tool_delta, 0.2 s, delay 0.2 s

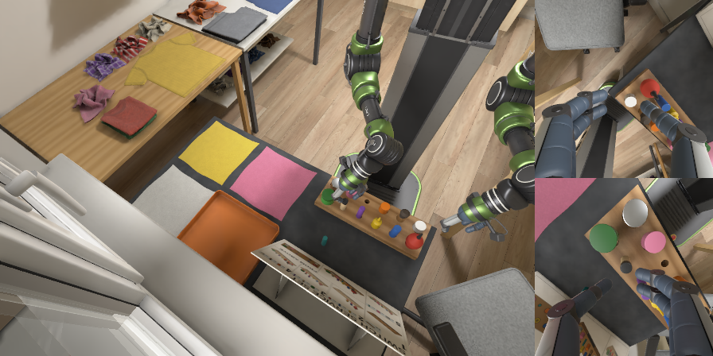R 208 876 448, 0 100 0, 92 0 39, 32, tips 0 -24 145, 12 24 146, -12 24 146. L 487 813 309, 0 100 0, -99 0 -12, 45, tips 0 31 145, 12 -31 146, -12 -31 146. Base. Camera 1000, -6 85 52, 100 7 0

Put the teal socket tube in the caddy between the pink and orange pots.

R461442501500501495501t500500500i500500500m500500500 L500500500500500500501t500501500i500501500m500501500
